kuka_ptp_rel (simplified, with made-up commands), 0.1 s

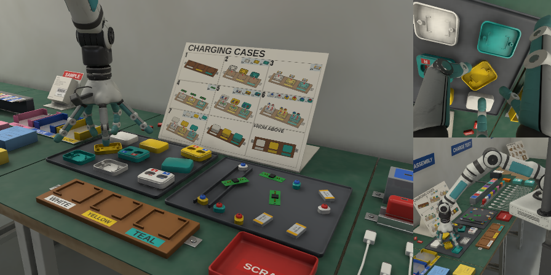R joints -49 60 81 -1 39 -21, 464 463 48, 1 0 -100, 34 94 0, 70, tips 0 -43 147, 112 -36 130, 25 34 147, -25 34 147, -112 -36 130. Torso joints 781. Base. Camera 136 -395 370, 58 74 -35, 79 -61 2

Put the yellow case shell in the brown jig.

PTP_REL {A1 0.04, A2 0.38, A3 -0.31, A4 0.29, A5 0.14, A6 -0.26}
GRIP(69.8)
